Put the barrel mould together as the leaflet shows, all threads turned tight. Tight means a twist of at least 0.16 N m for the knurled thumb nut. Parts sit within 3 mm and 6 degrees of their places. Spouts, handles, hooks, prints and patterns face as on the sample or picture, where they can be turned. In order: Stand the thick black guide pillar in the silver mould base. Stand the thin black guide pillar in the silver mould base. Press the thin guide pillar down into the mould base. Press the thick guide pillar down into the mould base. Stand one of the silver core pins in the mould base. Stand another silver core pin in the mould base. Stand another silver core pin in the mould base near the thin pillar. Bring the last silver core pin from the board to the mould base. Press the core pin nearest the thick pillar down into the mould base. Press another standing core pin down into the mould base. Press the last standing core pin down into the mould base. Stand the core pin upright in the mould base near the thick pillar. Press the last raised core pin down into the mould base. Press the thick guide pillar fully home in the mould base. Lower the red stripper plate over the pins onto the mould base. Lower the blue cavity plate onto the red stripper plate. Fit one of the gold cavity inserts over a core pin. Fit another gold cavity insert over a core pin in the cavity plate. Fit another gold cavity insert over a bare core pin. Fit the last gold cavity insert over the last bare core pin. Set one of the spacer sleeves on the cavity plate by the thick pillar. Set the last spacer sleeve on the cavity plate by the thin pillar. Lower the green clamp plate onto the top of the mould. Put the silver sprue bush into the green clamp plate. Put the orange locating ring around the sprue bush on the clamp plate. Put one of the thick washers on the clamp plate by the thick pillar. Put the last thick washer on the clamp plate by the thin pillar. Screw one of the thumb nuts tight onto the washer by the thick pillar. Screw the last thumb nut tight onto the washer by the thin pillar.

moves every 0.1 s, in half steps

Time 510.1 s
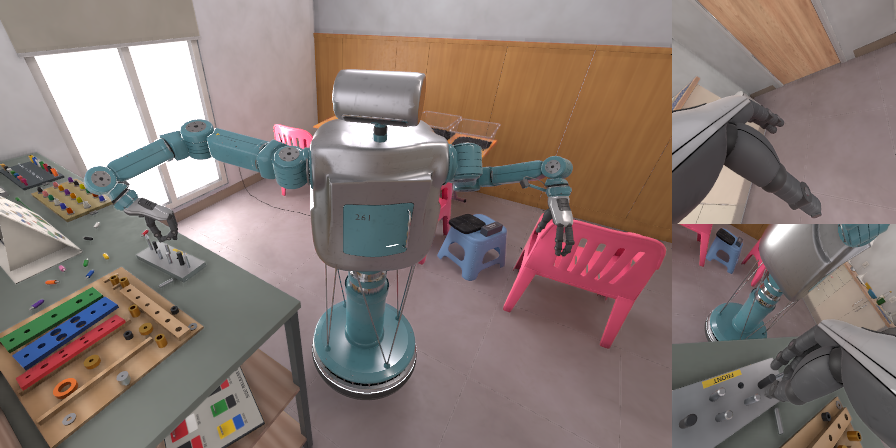C534 R375641446500600500600500505008t515530626i525564628m505543616e398583490 L664656457500600500497500600096t515512623i521394624m504394625e618635524

Rt501466497i492532496m501503466
Rt501475495i495518495m501505484
Ri496509497m501502495
Rm501502497
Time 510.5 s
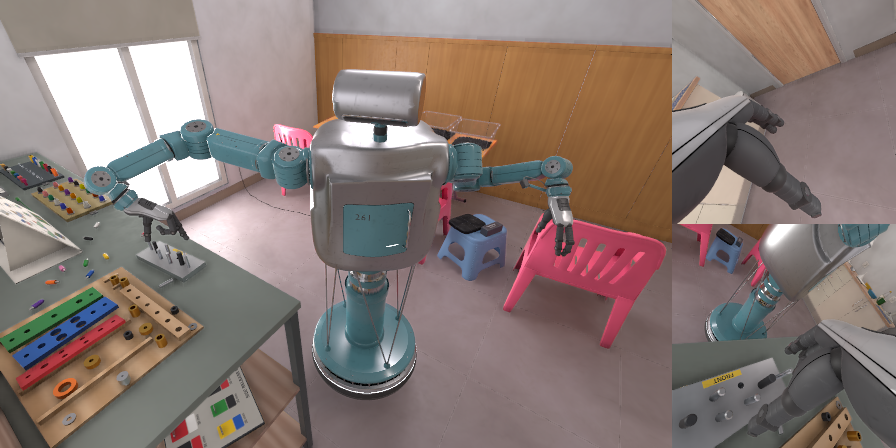C534 R375641446500600500600500505067t516490624i516602625m506542577e398583490 L664656457500600500497500600096t515512623i521394624m504394625e618635524

hold
R501498494500504500500t500509501i500493501
R502492483500514500500t500515502i500488502
R502494475500526500500t500516498i500489501
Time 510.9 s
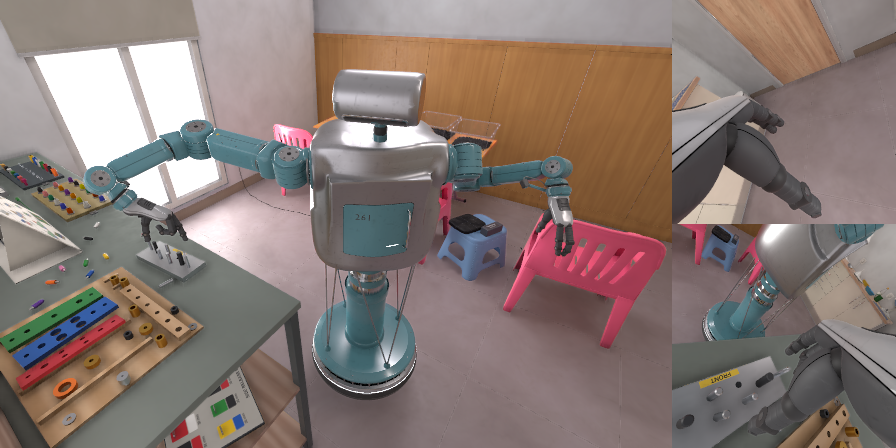C534 R375641445500600500600500502065t516492624i515601625m507544574e398583490 L664656457500600500497500600096t515512623i521394624m504394625e618635524

R503504469500532500500t500514492i500489495
R502512465500536500500t500512486i500489490
R502514465500536500500t500510485i500488484
R503516466500536500500t501511489i501489486
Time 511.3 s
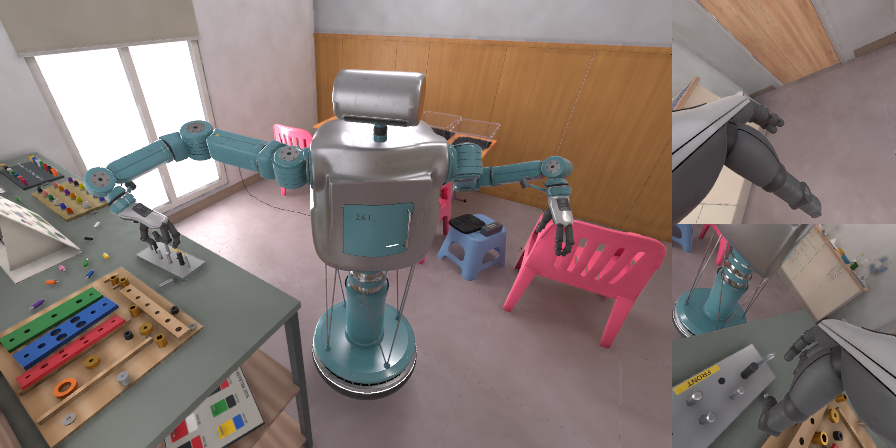C534 R376642438500600500597500475035t516513612i515582616m507544574e398584489 L664656457500600500497500600096t515512623i521394624m504394625e618635524

R504518468500536500500t501513494i501490491
R503518469500536500500i502490497
R503520469500536500500t501510499i501490499
R503524472498534501500t500498500i500499500
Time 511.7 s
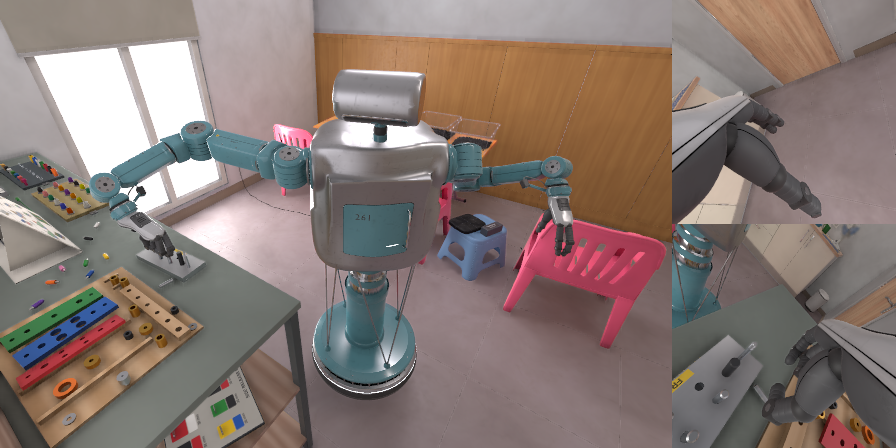C534 R376646431500600501587500451017t517525606i517570608m507544574e398584490 L664656457500600500497500600096t515512623i521394624m504394625e618635524

R502530477498530501500t500499499i500499499m500500498
R501524486500522500500t499496500i500496500m499500500
R502512493t500502500i500495500m500500501
R502504499t500503501i500496501
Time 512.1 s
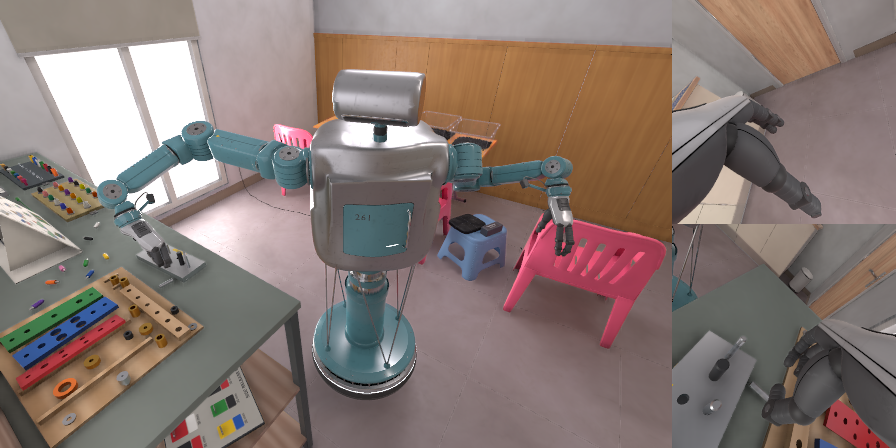C534 R377651427500600501578500437016t517524606i517566607m506544574e399585491 L664656457500600500497500600096t515512623i521394624m504394625e618635524

Rt501504500m500500501
Rt501504500i500499500
R500508500t500500499i500498499
R499534498497502500500t500501499i501496498m500500498
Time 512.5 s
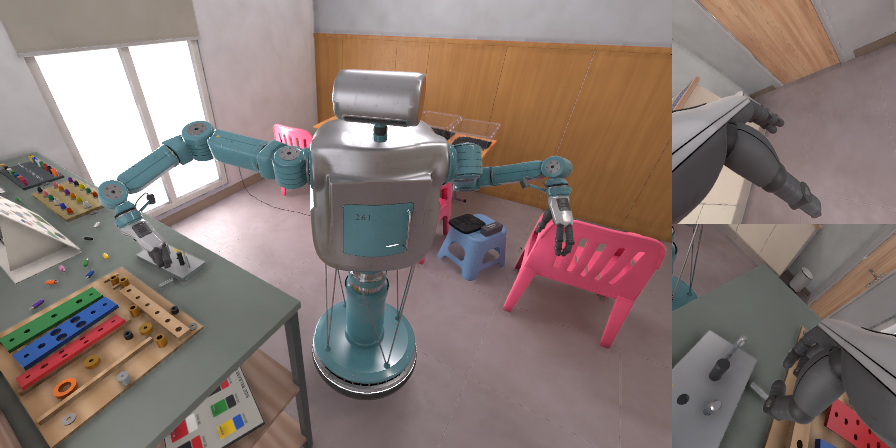C534 R377651427500600501578500437011t517528606i517565608m506544574e399585491 L664656457500600500497500600096t515512623i521394624m504394625e618635524

R499552498t500501500i500499500m500499500
R500546500t500501500i500499500m500500499
R500532500i499502501m500500501
R500530500t500501500
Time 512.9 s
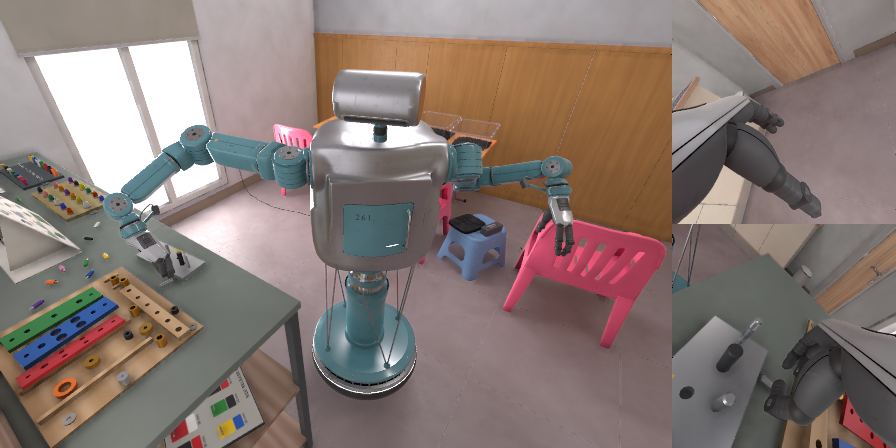C534 R377661427500600499577499437010t517529606i518563607m506543573e398588490 L664656457500600500497500600096t515512623i521394624m504394625e618635524

R500532500i500501500
R500532500
R500530500
R500524500
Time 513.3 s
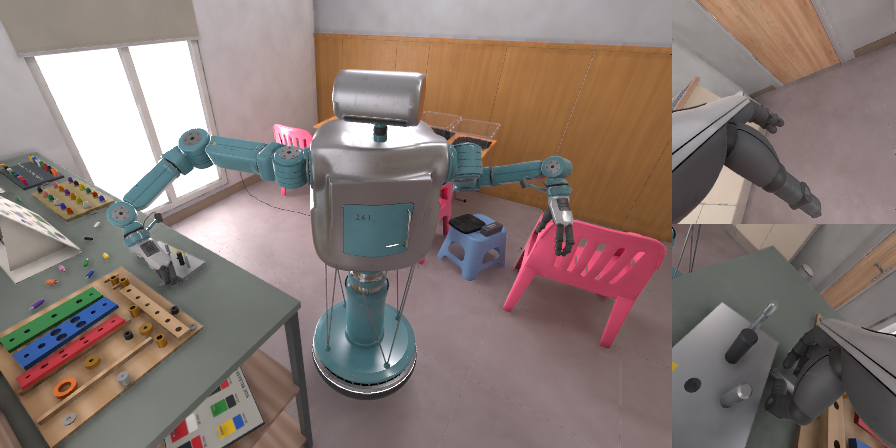C534 R377667427500600499577499437009t517530606i518564608m506543574e397590488 L664656457500600500497500600096t515512623i521394624m504394625e618635524

R500516500
hold
hold
Rt500501500
Rt500505500i500496500
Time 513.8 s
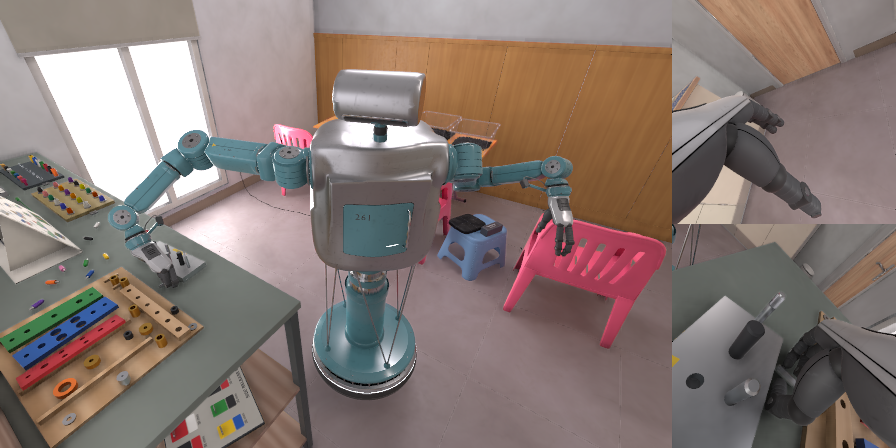C534 R377669427500600499577500437009t517530606i518564607m506543574e397591487 L664656457500600500497500600096t515512623i521394624m504394625e618635524

hold
Ri500496500
Ri500496500
Rt500501500i500496500
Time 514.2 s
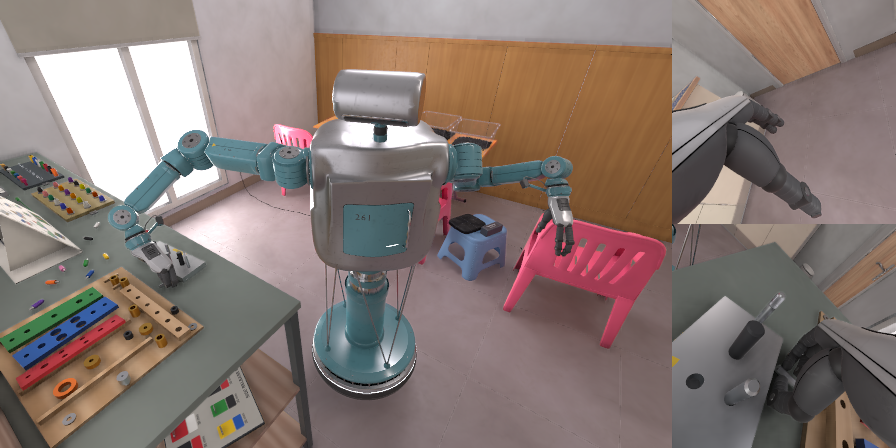C534 R377669427500600499577500437002t517535606i518560607m506543574e397591487 L664656457500600500497500600096t515512623i521394624m504394625e618635524

Rt500501500i500496500
R500502500t500502500i500496500
Rt500498500i500499500
Rt500501499i500499499m500500499
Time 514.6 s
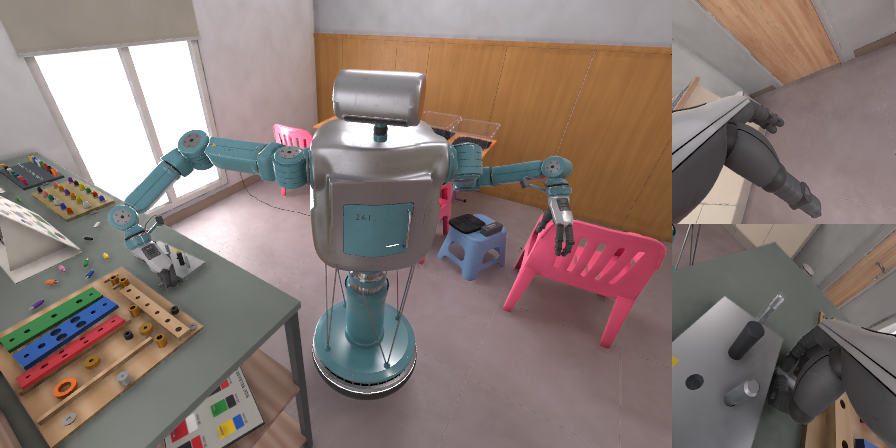C534 R377669427500600499577499437001t517534606i518557608m506543574e397591487 L664656457500600500497500600096t515512623i521394624m504394625e618635524

Rt501502498i501498498m500500497
Rt501504498
Rt501503499m500500497
Ri500498500m500500497
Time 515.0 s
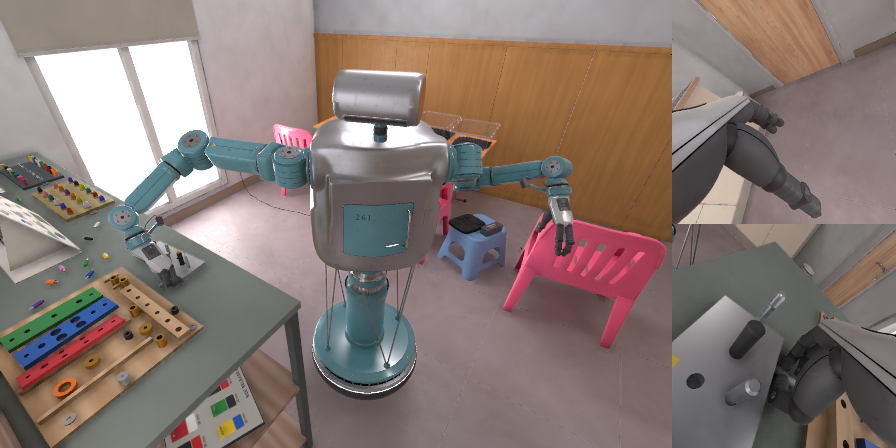C534 R377669427500600500577500437000t518536605i519557606m506543571e397591487 L664656457500600500497500600096t515512623i521394624m504394625e618635524

Rm500500497
Rm500500497
R500498500i500497500m500500497
R500494500m500500497
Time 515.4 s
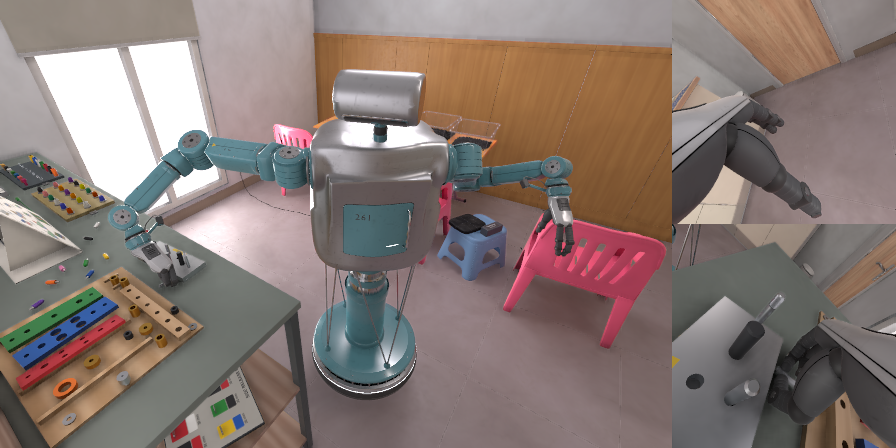C534 R377669427500600499577500437000t518536606i519556608m506544567e397591487 L664656457500600500497500600096t515512623i521394624m504394625e618635524

R500490500
R500484500
R500472500t500504498i501497498m500501499
R501458502
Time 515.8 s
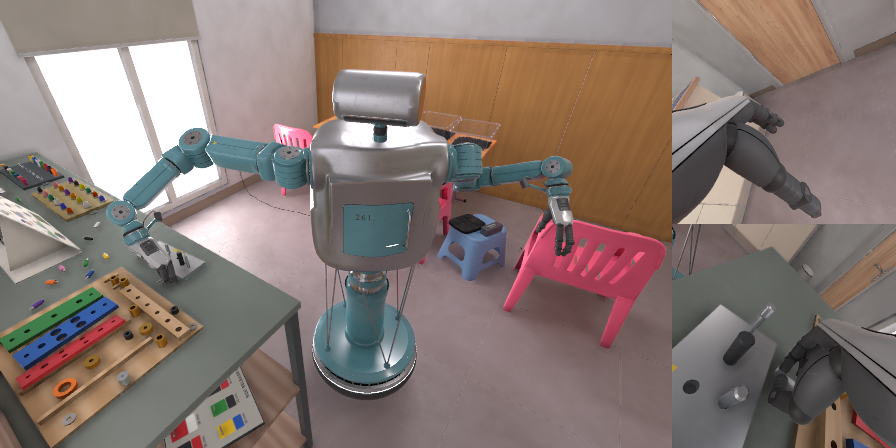C534 R377666427500600499577500437000t518536606i519556608m506544565e397589489 L664656457500600500497500600096t515512623i521394624m504394625e618635524

R500444500
R500434500
R500438500
R500446500
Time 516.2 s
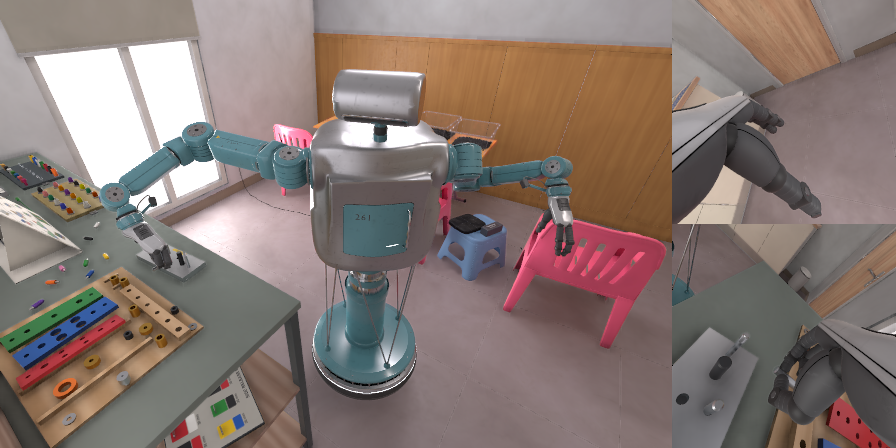C534 R377651427500600499577500437000t517536606i519556608m506544565e399586492 L664656457500600500497500600096t515512623i521394624m504394625e618635524

R500466500
hold
R500498500
hold
hold
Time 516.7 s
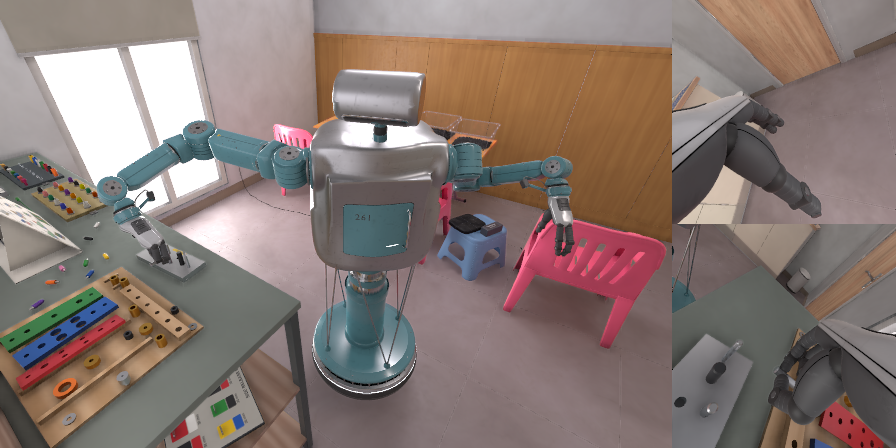C534 R377648427500600500577500437000t517536606i519556608m506544565e399585492 L664656457500600500497500600096t515512623i521394624m504394625e618635524

R499488498502504499500
R500470497503510497500
R501462494509520492500
R502464490513530487500
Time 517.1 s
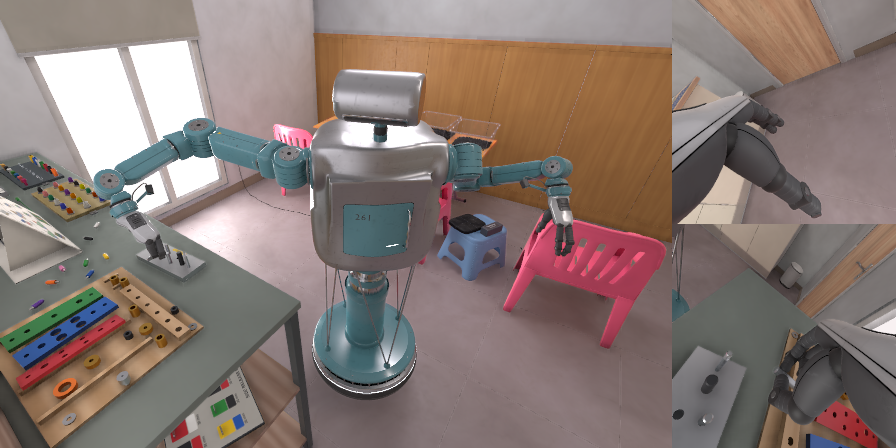C534 R377642426504600504570500429000t517536606i519556608m506544565e400583493 L664656457500600500497500600096t515512623i521394624m504394625e618635524

R500472484514536483500
R502476480513540481500
R505482478513540481500t501503499i500496498
R505486478512538480500
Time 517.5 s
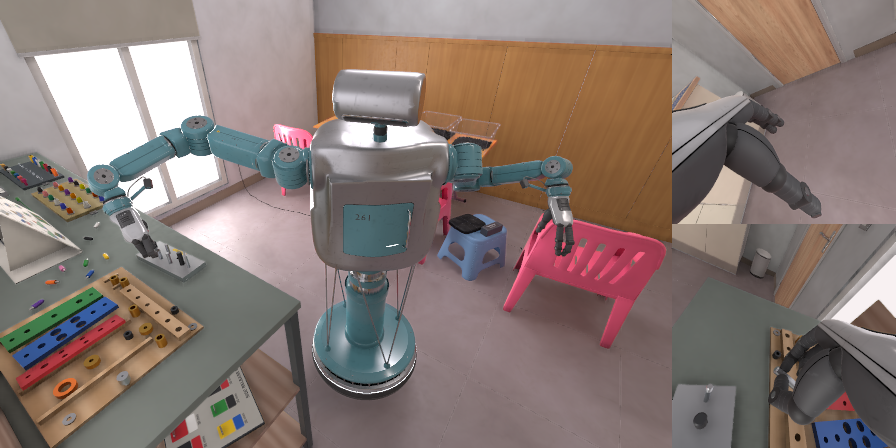C534 R378638423518598510550500413000t517536606i519556608m506544565e399581491 L664656457500600500497500600096t515512623i521394624m504394625e618635524

R505490478511538478500
R505494475508540478500
R506498476505540478500e499512506
R506500476505538478500e501522510
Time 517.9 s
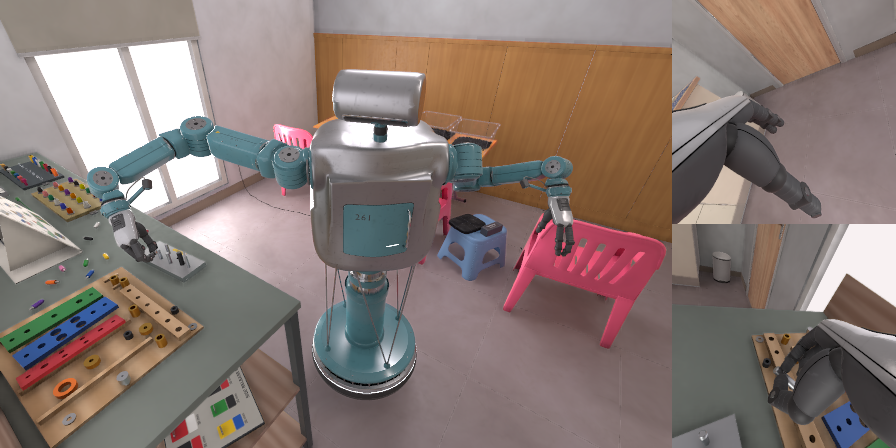C534 R380636417539592507520500402000t518536606i519556608m506544565e399581490 L664656457500600500497500600096t515512623i521394624m504394625e618635524

R505500478502538477500e502524514
R506500479502540477500e503526519
R505500481499540477500e506524523
R506502479496538477500e508524522
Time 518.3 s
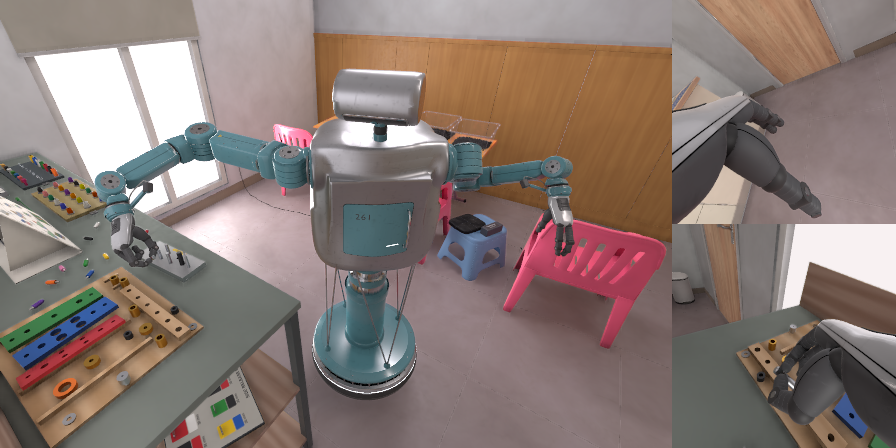C534 R382636412554584495491499400000t518536606i519556608m506544565e399586494 L664656457500600500497500600096t515512623i521394624m504394625e618635524

R507502481496538477500e510522525
R507502481495538478500e512528529
R506502482492540478500e514526533
R509502482492540478500e517528533
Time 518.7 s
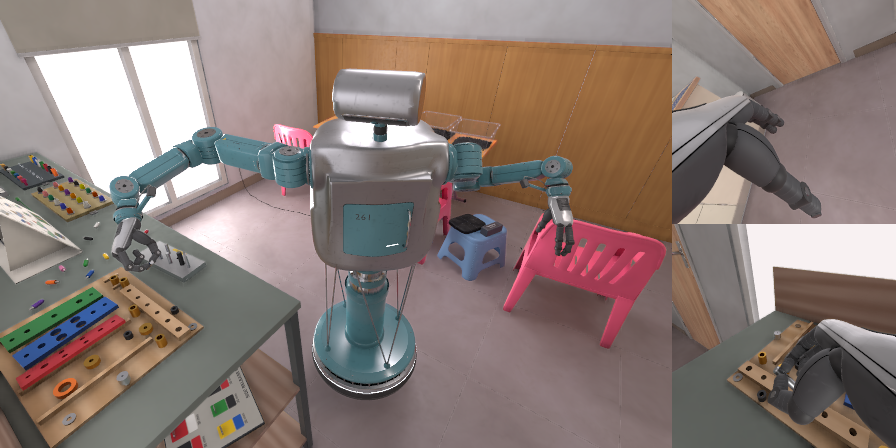C534 R384636407563573474463499407000t518536606i519556608m506544565e402592499 L664656457500600500497500600096t515512623i521394624m504394625e618635524

R509502482491540479500e520524533
R510502481489538481500
R509504482486538480500
R510504481485538482500
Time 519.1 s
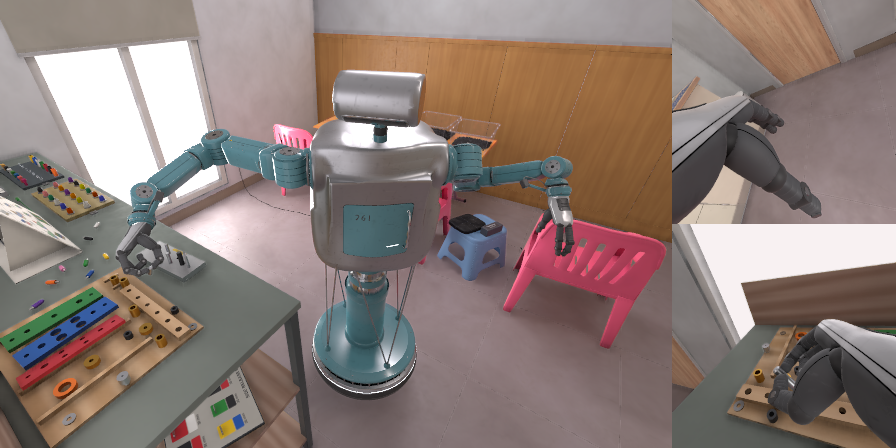C534 R386636402562560450438499422000t518536606i519556608m506544565e406595506 L664656457500600500497500600096t515512623i521394624m504394625e618635524

R512504483485540482500e520516527
R513502481484540484500e519514526
R513502478483538486500
R512504477481538487500
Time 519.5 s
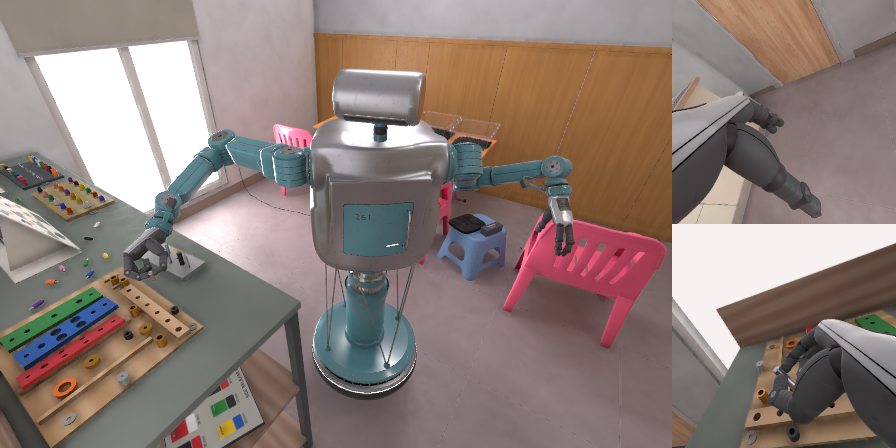C534 R388636397551546427418500442000t518536606i519556608m506544565e409598511 L664656457500600500497500600096t515512623i521394624m504394625e618635524

R514506476480540488500
R515504477478540489500e491488489
R515506474480540491500e480488473
R515508472478538492500e472502461
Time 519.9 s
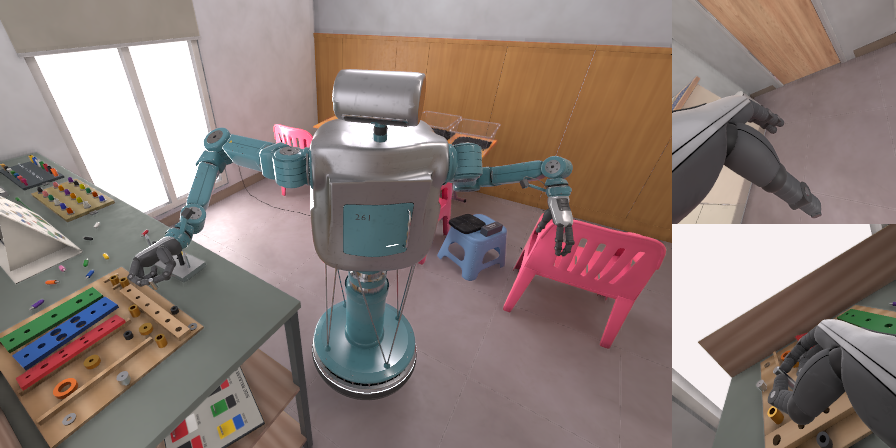C534 R391637391530530410405500468000t518536606i519556608m506544565e407596508 L664656457500600500497500600096t515512623i521394624m504394625e618635524

R516520469482532494500e469522453
R517530465487522497500e468534446
R513544469494512499500e467522439
R506558479e470506439
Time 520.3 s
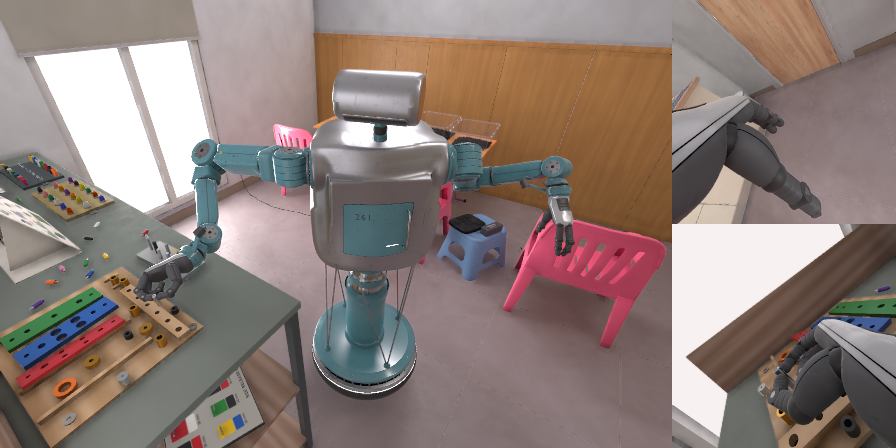C534 R394644384518522404402500482000t518536606i519556608m506544565e401601497 L664656457500600500497500600096t515512623i521394624m504394625e618635524

R501558492e474492444
R500550500e479490447
R500530500e487494466
R500512500e495498488
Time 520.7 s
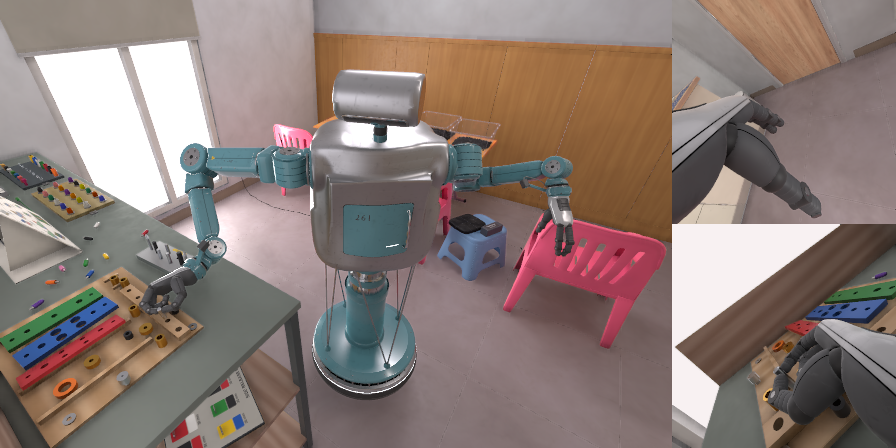C534 R394653384518522404402500482000t518536606i519556608m506544565e397600487 L664656457500600500497500600096t515512623i521394624m504394625e618635524

Re499498496
hold
hold
R500504500
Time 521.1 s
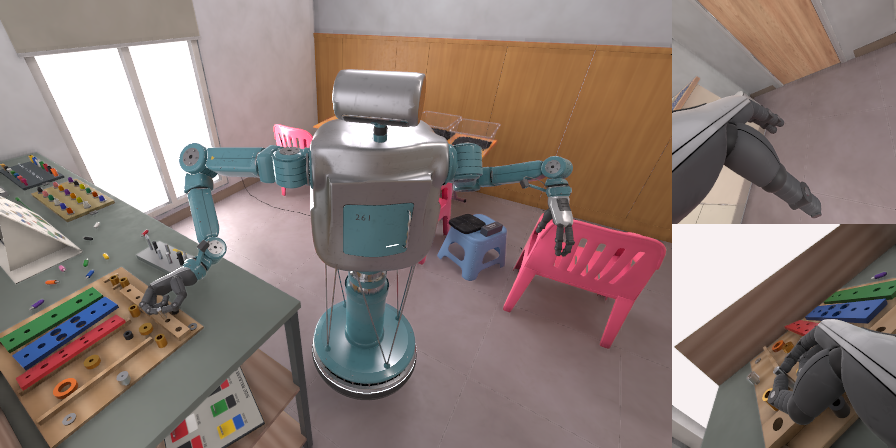C534 R394653384518522404402500482000t518536606i519556608m506544565e396599486 L664656457500600500497500600096t515512623i521394624m504394625e618635524

R501510502e496496485
R502512499e493494480
R500510500e495496478
R500510500e494494484
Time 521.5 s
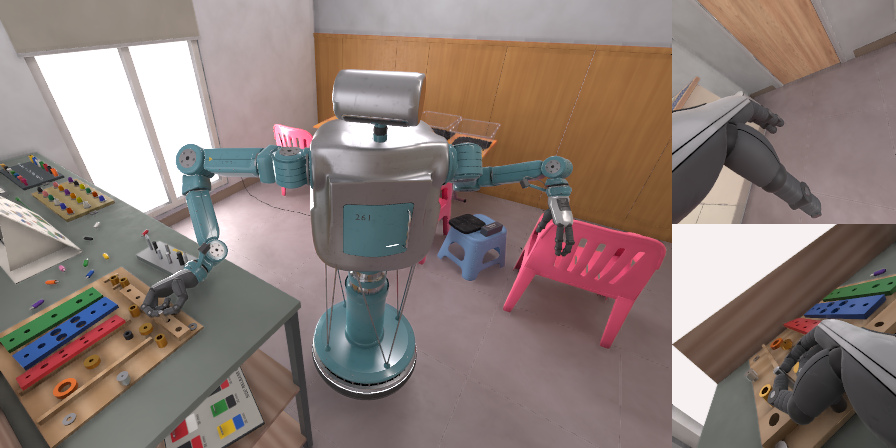C534 R394655384518522404402500482000t518536606i519556608m506544565e395598483 L664656457500600500497500600096t515512623i521394624m504394625e618635524

R500512503e495494478
R500510503e496494483
R500508503e497494490
R499506506e498496491
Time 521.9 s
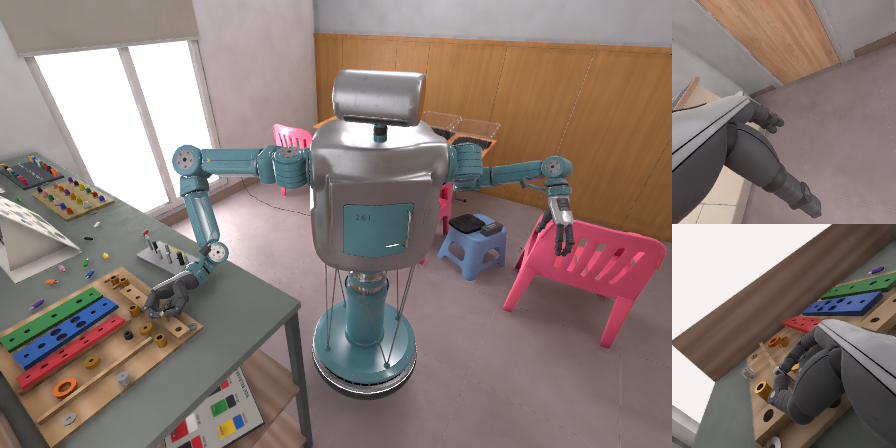C534 R394657384518522404402500482000t518536606i519556608m506544565e394597480 L664656457500600500497500600096t515512623i521394624m504394625e618635524

R499506508e498494488
R499504506e499498493
hold
hold
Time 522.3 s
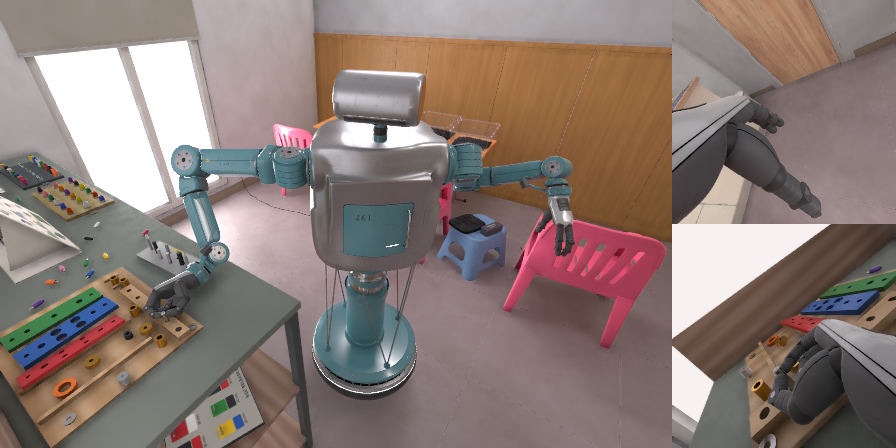C534 R394658385518522404402500482000t518536606i519556608m506544565e394596478 L664656457500600500497500600096t515512623i521394624m504394625e618635524

hold
Rt500501500i500498499
Rt501500500i500499500
R502500499t500499500i500501500
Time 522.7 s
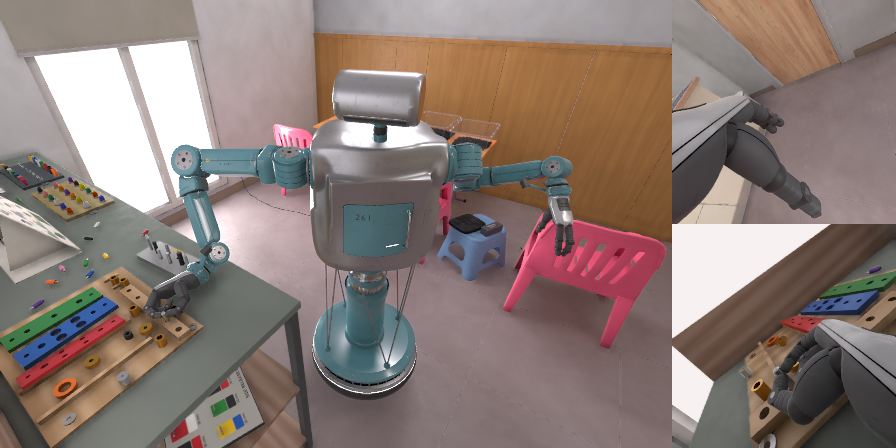C534 R394658386518522404402500482000t518535606i519556608m506544565e394596478 L664656457500600500497500600096t515512623i521394624m504394625e618635524

Rt500498500i500502500e498494491
Rt500498500i500503500
Rt500497500i500503499
Rt500492500i499509500m500499504
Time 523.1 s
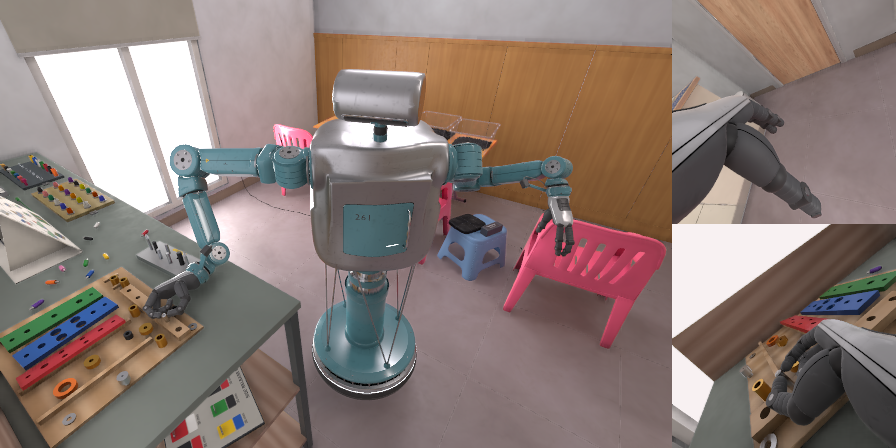C534 R394658385518522404402500482005t518532606i519559607m506544565e394596477 L664656457500600500497500600096t515512623i521394624m504394625e618635524

Rt500494500i499509500m500500506
Rm500499507
Rt499499500m500500505
Rm500500504
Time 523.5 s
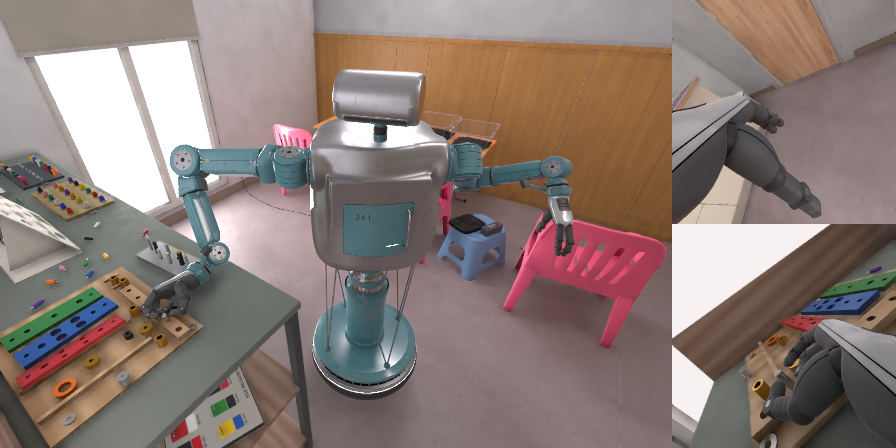C534 R394658385518522404402500482014t518527606i518567608m506543572e394596477 L664656457500600500497500600096t515512623i521394624m504394625e618635524

hold
hold
Re498492491
R500490500
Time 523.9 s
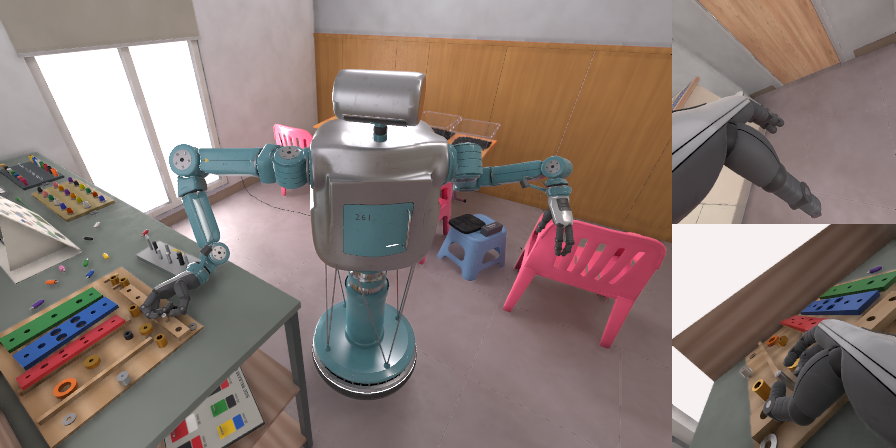C534 R394658385518523404402500482014t517527606i518568608m506544574e394595476 L664656457500600500497500600096t515512623i521394624m504394625e618635524

R500472500
R500448500e509476542
R500426500e515468553
R500416500
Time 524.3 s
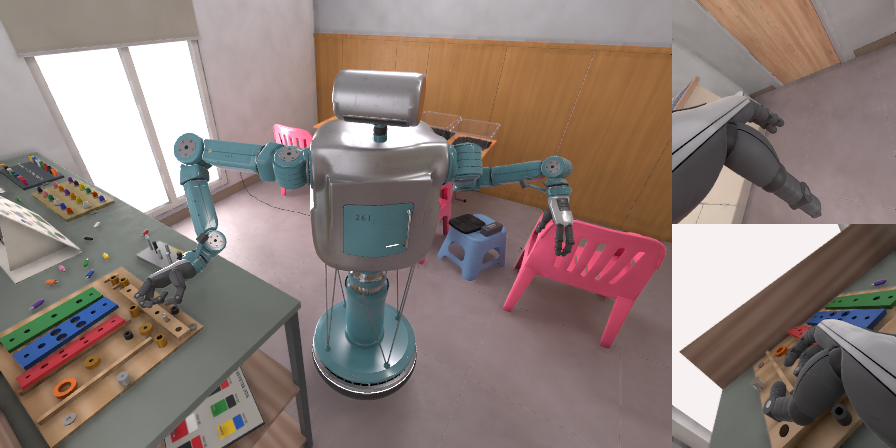C534 R394646385518523404402500482014t517527606i518568608m506544574e396591484 L664656457500600500497500600096t515512623i521394624m504394625e618635524

R500414500
R500424500
R500442500
R500464500
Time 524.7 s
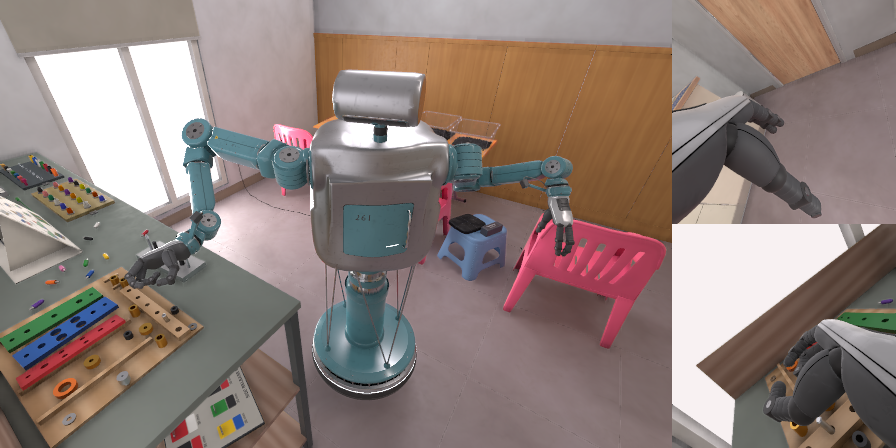C534 R394631385518523404402500482014t517527606i518568608m506544574e400584493 L664656457500600500497500600096t515512623i521394624m504394625e618635524

R500484500
hold
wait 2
R500500497501498502500
R504500492504492505500e500506500
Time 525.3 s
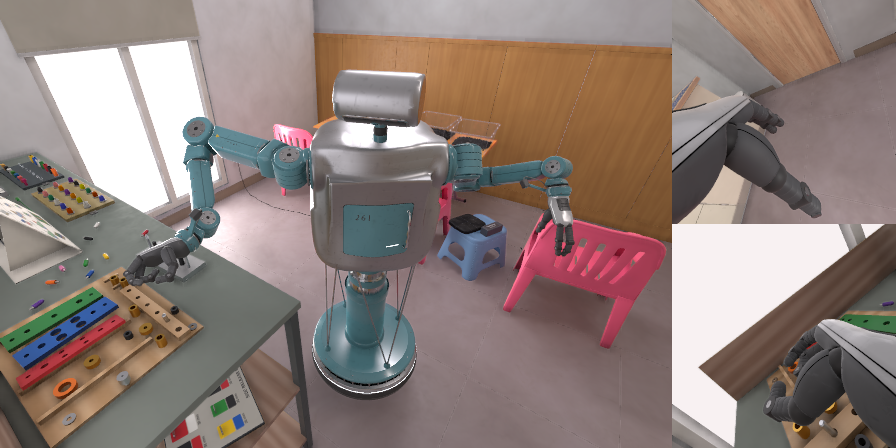C534 R394630385518523404402500481014t517527606i518568608m506544574e400583494 L664656457500600500497500600096t515512623i521394624m504394625e618635524

R509502482506486511500e497510500
R514502476508480516500e496510495
R518502469514472523500e496506493
R522502466516466528500e495504491
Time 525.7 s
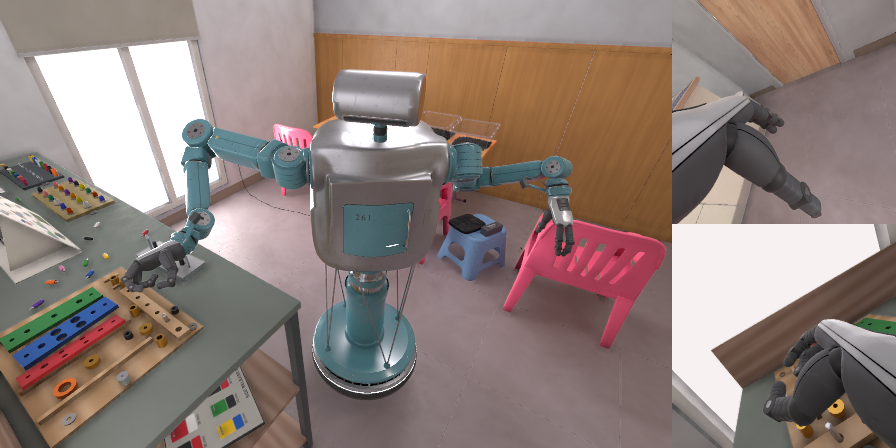C534 R397631381527530408405492470014t517527606i518568608m506544574e399584493 L664656457500600500497500600096t515512623i521394624m504394625e618635524

R524502467518460534500e495508491
R523502468519456539500e494510489
R523502471520452543500e494512489
R519502479520448549500e494510489
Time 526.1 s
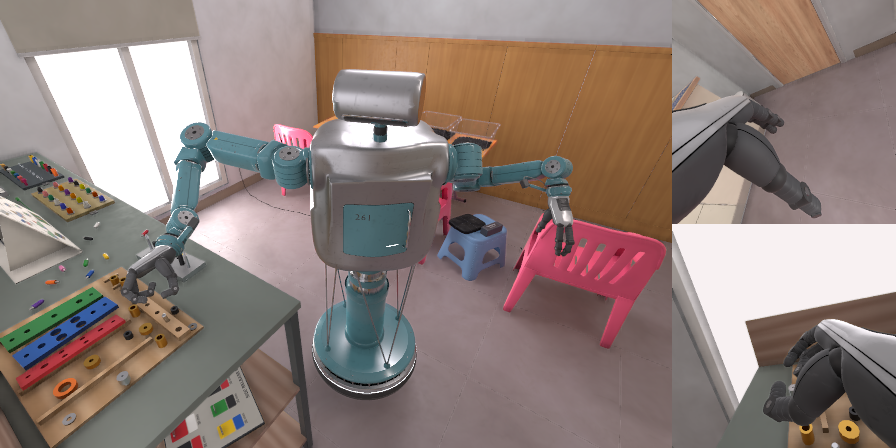C534 R403632374543554427427473437014t517527606i518568608m506544574e398586490 L664656457500600500497500600096t515512623i521394624m504394625e618635524

R515504487519446551500e494510487
R507504496521446553500e493510482
R501500504518446553500e493510482
R495500512517446551500
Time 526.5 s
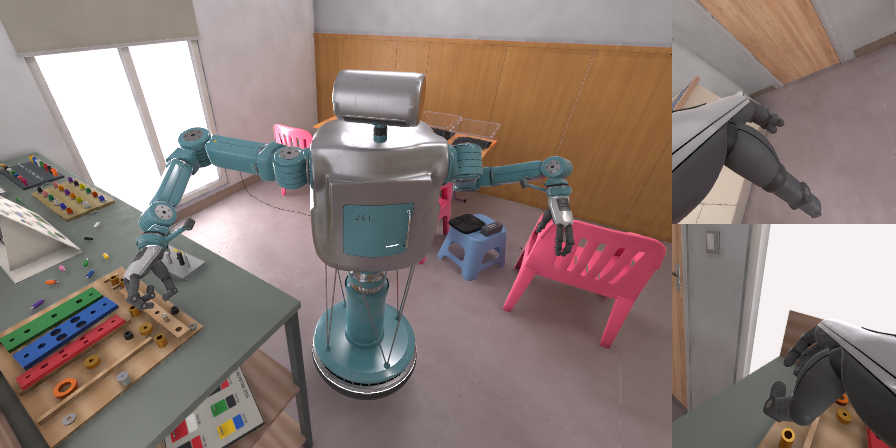C534 R405634374540579454471464412014t517527606i518568608m506544574e397589487 L664656457500600500497500600096t515512623i521394624m504394625e618635524

R488498520517446548500
R482496525514448545500
R477492529513452541500
R477490532514456535500
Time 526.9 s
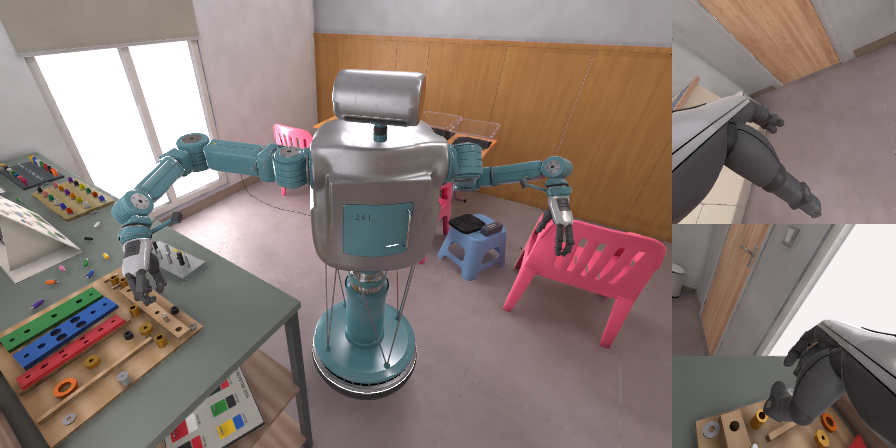C534 R401634379526593473512469406014t517527606i518568608m506544574e396591484 L664656457500600500497500600096t515512623i521394624m504394625e618635524

R477490532512460529500
R479490531509466524500
R481490527508472519500
R487492522507478515500
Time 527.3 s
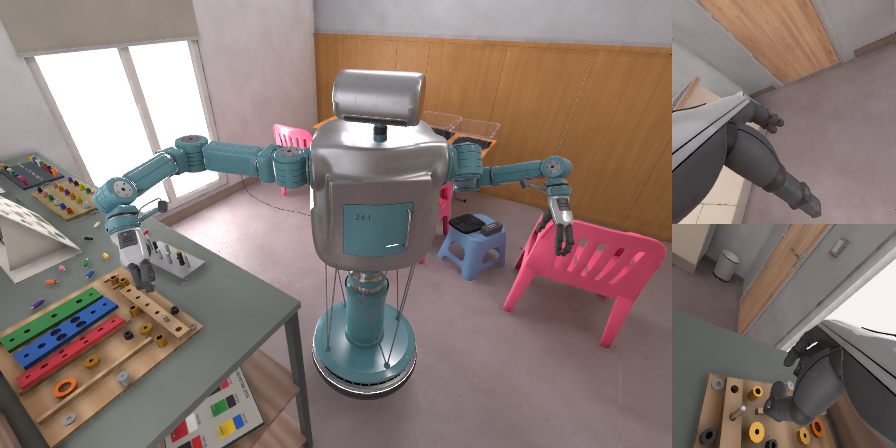C534 R395631387510599487545483413014t517527606i518568608m506544574e395591481 L664656457500600500497500600096t515512623i521394624m504394625e618635524

R490494516505484509500
R494498508502492506500
hold
R500500500
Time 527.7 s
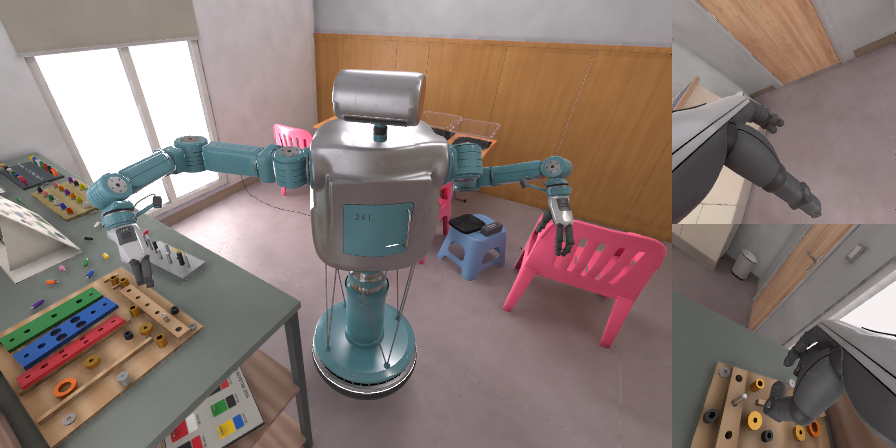C534 R393631389506599489553488416014t517527606i518568608m506544574e395590480 L664656457500600500497500600096t515512623i521394624m504394625e618635524

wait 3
Rt501497505i499505507m500500506
Rt501486514i500517515m499502523
Rt501473518i501530517m498525544
Rt498467512i504531509m499557544
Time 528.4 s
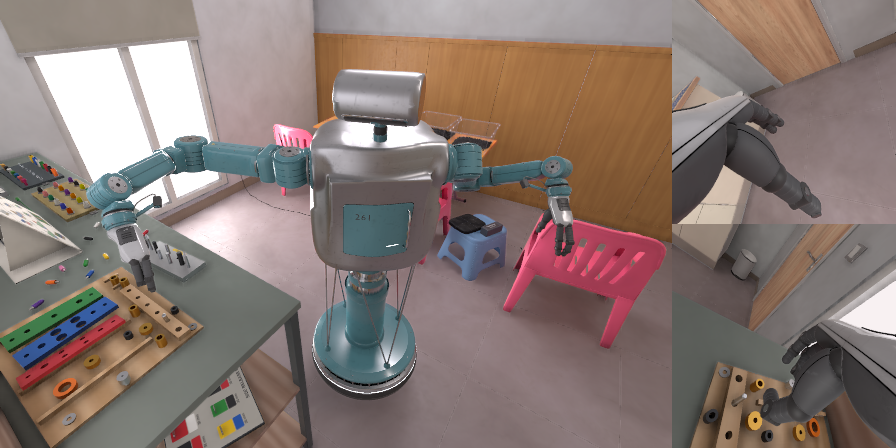C534 R393631389506599489552488416036t518515619i517585623m505546597e395590481 L664656457500600500497500600096t515512623i521394624m504394625e618635524

Rt500473504i505518502m501560528
Rt498485499i506509498m502535509
Rm502517500
hold
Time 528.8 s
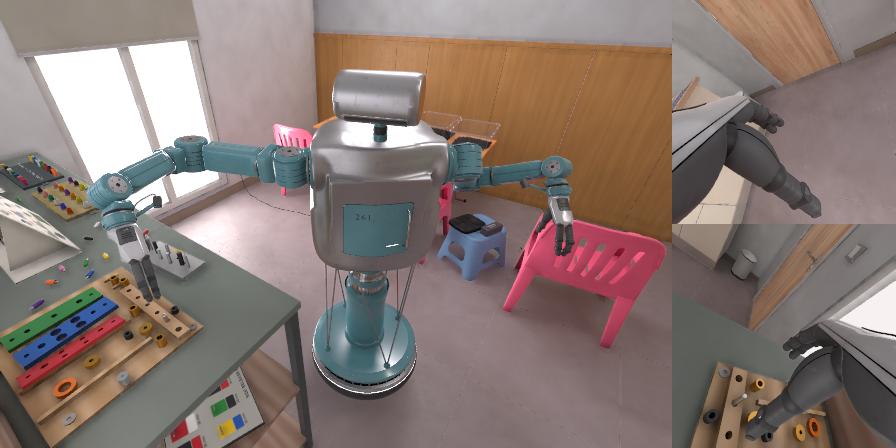C534 R393631389506599489552488416096t516488623i523605624m506601626e395590481 L664656457500600500497500600096t515512623i521394624m504394625e618635524

R500500500502498499500t499502501i501496501m500499500
R502506499504492499500t499508501i500489501m500490499
R501514494507484499500t499511501i500484501m500489500
R502528493512476498500t500513501i500487500m500489500
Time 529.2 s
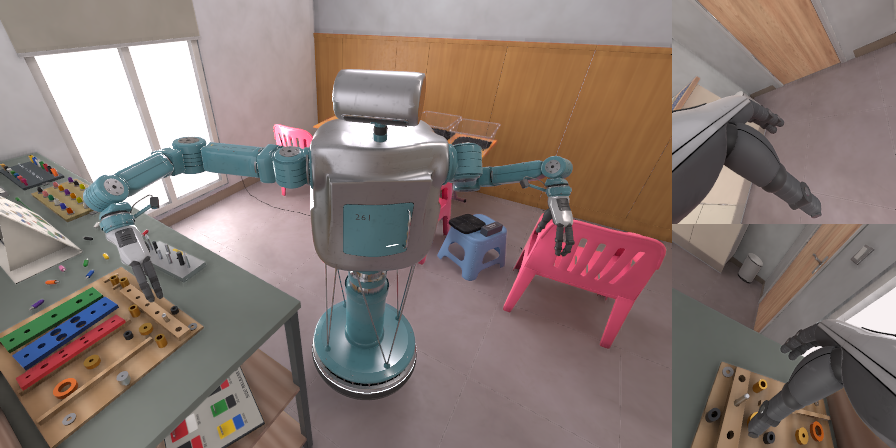C534 R393632389508599492557489419087t515493624i524595625m506596625e394591477 L664656457500600500497500600096t515512623i521394624m504394625e618635524

R501540494514470498500i500488500m500488500
R501548494516468500500i500488500m500488500
R501550492517466502500t500503498i500488500m500488500
R502548493515472503500t500507499i500488500m500488500
